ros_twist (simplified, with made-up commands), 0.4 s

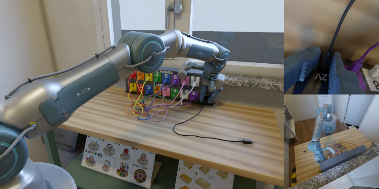R 838 -91 43, 25 24 -94, -34 93 15, 21. Base. Camera -7 -451 460, 68 61 -40, 65 -76 -3

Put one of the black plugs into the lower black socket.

twist: {linear: {x: -0.036, y: -0.015, z: 0.071}, angular: {x: 0.00, y: 0.01, z: -0.10}}
gripper: {position: 0.034}
cmd_vel: {linear: {x: 0.000, y: 0.000}, angular: {z: 0.000}}
